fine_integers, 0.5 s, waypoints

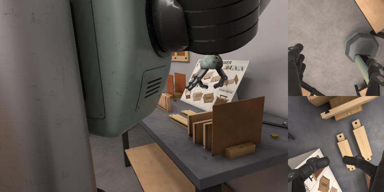R 608 -141 965, -3 1 -100, -51 86 3, 23, tips 0 -21 129, 23 100 132, 0 20 131, -23 100 132. L 316 462 1034, 0 0 -100, 0 -100 0, 126, tips 0 76 145, 23 -74 147, 0 -74 147, -23 -74 147. Base. Camera -249 -280 1141, 85 47 -22, 47 -88 -7
60812,-14080,96487,8168,-30108,-328,2337,0,-2131,12919,2303,9990,13158,0,1976,13063,-2303,9990,13158,31570,46246,103354,31386,7,-14,12610,0,7573,14487,2303,-7402,14656,0,-7402,14656,-2303,-7402,14656,0,0,0

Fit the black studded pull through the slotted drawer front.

65567,-30014,88121,15207,-27123,-654,2391,0,-2121,12924,2303,10348,12794,0,2014,13120,-2303,10348,12794,31574,46228,103331,31403,12,-19,12610,0,7573,14487,2303,-7402,14656,0,-7402,14656,-2303,-7402,14656,2,-8,-1
